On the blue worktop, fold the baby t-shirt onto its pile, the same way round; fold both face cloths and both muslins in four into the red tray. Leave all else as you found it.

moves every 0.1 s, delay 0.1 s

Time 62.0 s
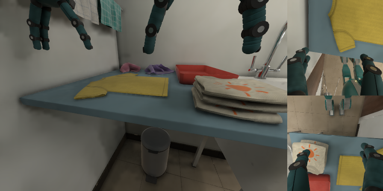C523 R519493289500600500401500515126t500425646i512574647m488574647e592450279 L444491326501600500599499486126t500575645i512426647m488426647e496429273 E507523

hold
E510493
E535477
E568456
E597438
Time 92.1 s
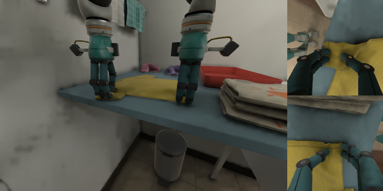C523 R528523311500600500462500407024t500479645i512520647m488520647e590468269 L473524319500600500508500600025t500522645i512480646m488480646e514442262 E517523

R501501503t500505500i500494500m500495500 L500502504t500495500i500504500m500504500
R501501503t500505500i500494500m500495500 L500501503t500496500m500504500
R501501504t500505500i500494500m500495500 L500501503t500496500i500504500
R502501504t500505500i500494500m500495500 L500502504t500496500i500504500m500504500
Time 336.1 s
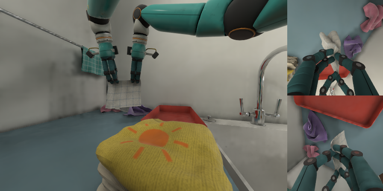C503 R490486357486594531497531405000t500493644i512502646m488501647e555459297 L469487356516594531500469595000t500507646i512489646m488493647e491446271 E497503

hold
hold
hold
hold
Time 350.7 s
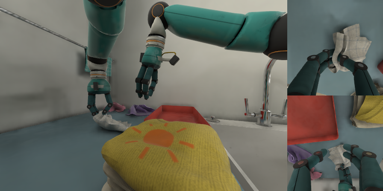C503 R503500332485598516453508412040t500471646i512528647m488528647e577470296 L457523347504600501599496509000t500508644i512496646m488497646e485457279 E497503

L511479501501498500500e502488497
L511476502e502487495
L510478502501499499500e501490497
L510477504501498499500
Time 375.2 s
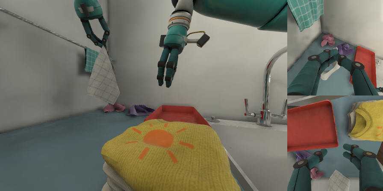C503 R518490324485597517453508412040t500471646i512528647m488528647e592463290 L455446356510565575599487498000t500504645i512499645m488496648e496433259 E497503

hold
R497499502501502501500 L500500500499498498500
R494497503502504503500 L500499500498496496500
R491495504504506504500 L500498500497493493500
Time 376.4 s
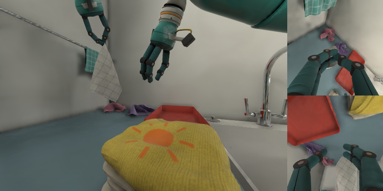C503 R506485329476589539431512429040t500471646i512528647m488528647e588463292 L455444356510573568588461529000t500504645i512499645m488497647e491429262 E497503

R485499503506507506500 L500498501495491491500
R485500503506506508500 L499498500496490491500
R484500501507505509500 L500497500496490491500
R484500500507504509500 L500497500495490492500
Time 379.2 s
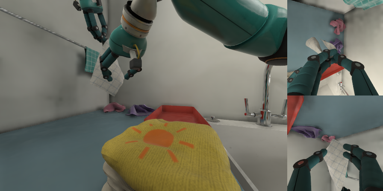C503 R479485327460554574412500452040t500471646i512528647m488528647e575473297 L455441357512584553538447576000t500504645i512498646m488500646e480424267 E497503

hold
hold
hold
hold
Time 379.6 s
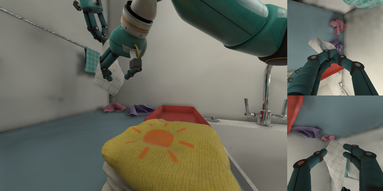C503 R479485327460554574412500452040t500471646i512528647m488528647e574473297 L455441357512584553538447576000t500504645i512498646m488500646e480424267 E497503

hold
hold
hold
hold
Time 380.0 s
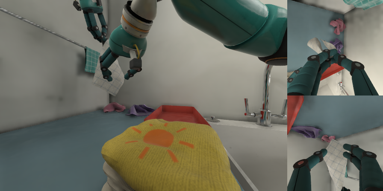C503 R479485327460554574412500452040t500471646i512528647m488528647e574473297 L455441357512584553538447576000t500504645i512498646m488500646e480424267 E497503

hold
hold
hold
hold
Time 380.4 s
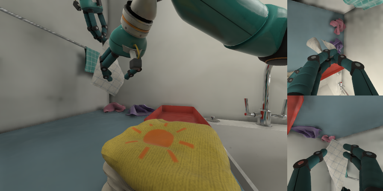C503 R479485327460554574412500452040t500471646i512528647m488528647e574473297 L455441357512584553538447576000t500504645i512498646m488500646e480424267 E497503

hold
hold
hold
hold
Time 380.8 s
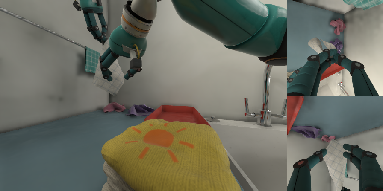C503 R479485327460554574412500452040t500471646i512528647m488528647e574473297 L455441357512584553538447576000t500504645i512498646m488500646e480424267 E497503

L499500500501501502500
L498499500501502505500
L496499500502502507500
L495499500504502509500
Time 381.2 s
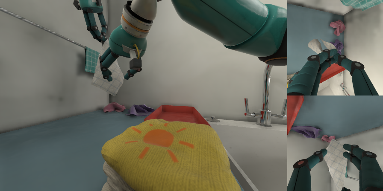C503 R479485327460554574412500452040t500471646i512528647m488528647e574473297 L455441357509584554542448574000t500504645i512498646m488499647e481425267 E497503

L494500499504503510500
L494499498504503510500
L493499499504503510500
L493499499504503510500e509503495
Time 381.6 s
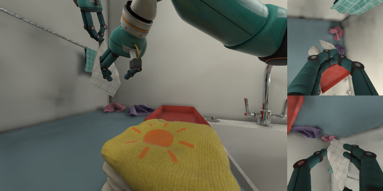C503 R479485327460554574412500452040t500471646i512528647m488528647e574473297 L451441356499580560554450568000t500504645i512498646m488499647e486428265 E497503

L492499498504503510500e509503495
L493499497504503510500e510505495
L492500497504503510500e510506496
L492500498504503510500e510506495
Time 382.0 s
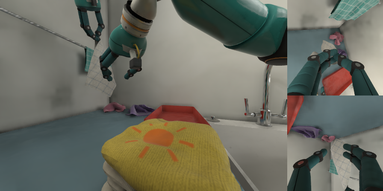C503 R479485327460554574412500452040t500471646i512528647m488528647e574473297 L448440356491576564563454563000t500504645i512498645m488498647e489429263 E497503

L491499498504503511500
L491501497503503511500
L491499497502501509500
L491499497501498508500
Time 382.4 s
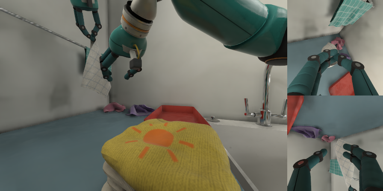C503 R479485327460554574412500452040t500471646i512528647m488528647e574473297 L444440355483571569572461557000t500504645i512499645m488497647e493432261 E497503

L491499497500495508500
L491499497498493508500
L490499497497492507500i500521488
L489499496497491507500
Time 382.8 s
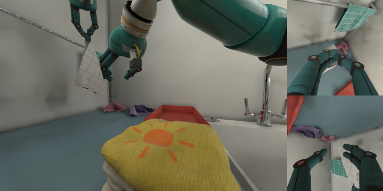C503 R479485327460554574412500452040t500471646i512528647m488528647e574473297 L440440354470569566571471564000t500504645i512499645m488497648e495435261 E497503

L488498495498491507500
L489499495498491507500
L488499494498491507500
L488499494497492506500
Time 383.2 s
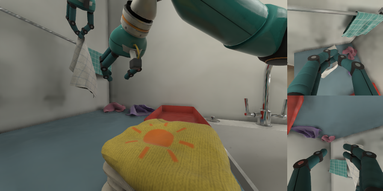C503 R479485327460554574412500452040t500471646i512528647m488528647e574473297 L434439351454567559565480573000t500504645i512499645m488497648e495438263 E497503

L490499495498493505500e499499501
L492499496499495504500e500497499
hold
L499500499499499501500
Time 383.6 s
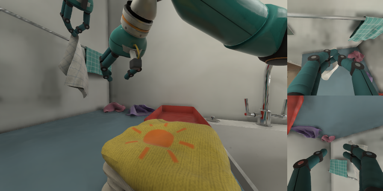C503 R479485327460554574412500452040t500471646i512528647m488528647e575473297 L430439349445565553559486579000t500504645i512499645m488497648e495439264 E497503

hold
hold
hold
hold
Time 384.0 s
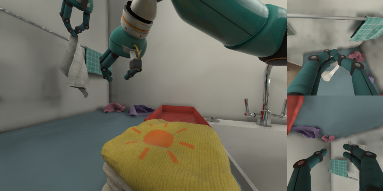C503 R479485327460554574412500452040t500471646i512528647m488528647e575473297 L430439349444565552559487580000t500504645i512499645m488497648e495439264 E497503

hold
hold
hold
hold
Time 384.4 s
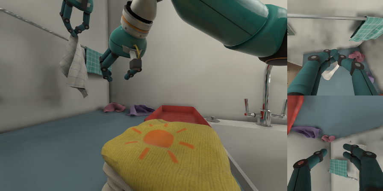C503 R479485327460554574412500452040t500471646i512528647m488528647e575473297 L430439349444565552559487580000t500504645i512499645m488497648e495439264 E497503

hold
hold
hold
hold
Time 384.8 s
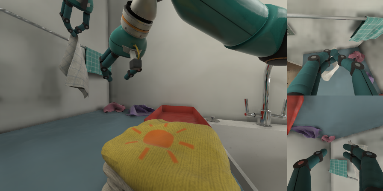C503 R479485327460554574412500452040t500471646i512528647m488528647e575473297 L430439349444565552559487580000t500504645i512499645m488497648e495439264 E497503

hold
hold
hold
hold
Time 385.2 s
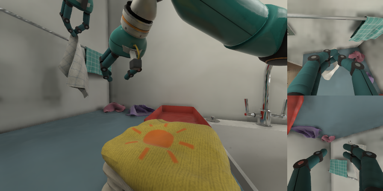C503 R479485327460554574412500452040t500471646i512528647m488528647e575473297 L430439349444565552559487580000t500504645i512499645m488497648e495439264 E497503

hold
hold
hold
hold
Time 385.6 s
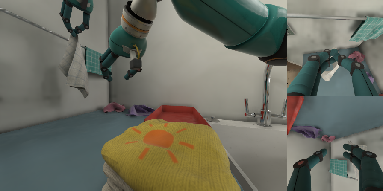C503 R479485327460554574412500452040t500471646i512528647m488528647e575473297 L430439349444565552559487580000t500504645i512499645m488497648e495439264 E497503

hold
hold
hold
hold
R496499499501502501500t500497500i500503500m500503500 L500499501500498500500
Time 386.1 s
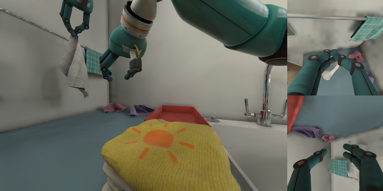C503 R479485327460554574412500452040t500471646i512528647m488528647e575473297 L430439349444565552559487580000t500504645i512499645m488497648e495439264 E497503

R490499496502503501500t500493500i500507500m500508500 L500498501500496500500
R484499494504505502500t500493500m500507500 L499497501500495499500
R480498493505506502500 L499495501500493499500e493493503
R479498493505507502500 L499494501500492499500
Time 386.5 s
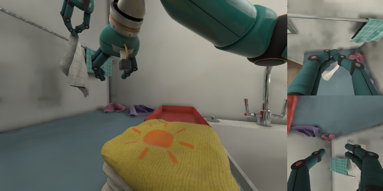C503 R473485325464549579409501458053t500464646i512534647m488534647e565473298 L430437349441566547552487584000t500504645i512499645m488497647e493438266 E497503

R479498494505507502500 L500495501500492499500
R479498495505507502500 L499495501500492499500
R479498496505507502500 L500496502500492499500
R479498497505506502500 L499495502500492500500
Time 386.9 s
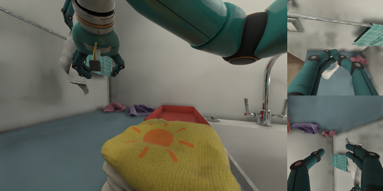C503 R464484323472542586405501469054t500464646i512535647m488535647e551472298 L429435350437567539542486590000t500504645i512499645m488498647e489437269 E497503

R478498497505506502500 L500495501500492500500
R478497498505506502500 L499495501500492499500
R479497499504507502500 L499496501500493499500
R479497501504507501500e471493492 L499496501500493499500
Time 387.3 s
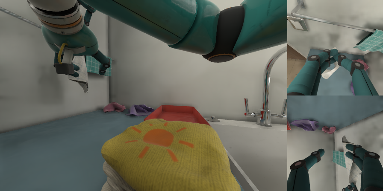C503 R455482323480535591402500478054t500464646i512535647m488535647e537471296 L429433350433567532531486594000t500504645i512499645m488498647e484436272 E497503

R478497501504506501500 L500496501500493499500
R478496501503506501500 L500496501500494499500
R478497501503506500500 L499496501500494499500
R478497501503506500500 L499496501500494500500
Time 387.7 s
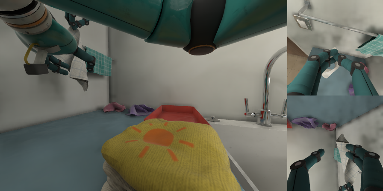C503 R447481323487531594401500487054t500464646i512535647m488535647e527469293 L429431350432568526523486596000t500504645i512499645m488498647e479434274 E497503

R479496502503506501500 L499497501500494500500
R483496503503505501500 L500498501500495499500
R488498502502503500500 L500498501500496499500
R494499501501501500500 L500499500
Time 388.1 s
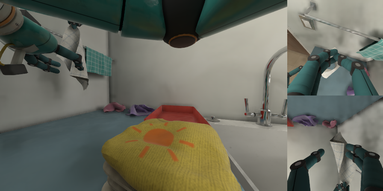C503 R439480324495527596400500495054t500464646i512535647m488535647e516468287 L429430351430569520515486598000t500504645i512499645m488499647e472432277 E497503

R498499500
hold
R500500500
hold
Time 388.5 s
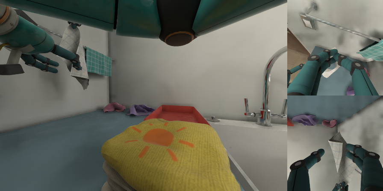C503 R438479324496527596400500496054t500464646i512535647m488535647e514468286 L429430351430569519514487598000t500504645i512498645m488499647e470431277 E497503

hold
hold
hold
hold
